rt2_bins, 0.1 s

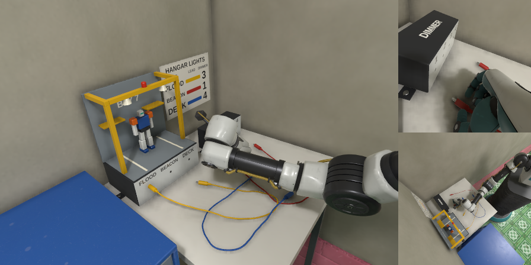R 473 -565 8, 26 -16 -95, -54 -84 0, 13, tips 17 27 106, 17 67 108, 7 43 74, -10 40 66, -21 40 59. Base. Camera 344 109 497, 28 -83 -48, -96 -28 -7

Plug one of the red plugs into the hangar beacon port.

0 128 128 127 128 128 128 220 128 128 128 128 128 128 128 128 128 128 128 128 128 128 128 128 128 128
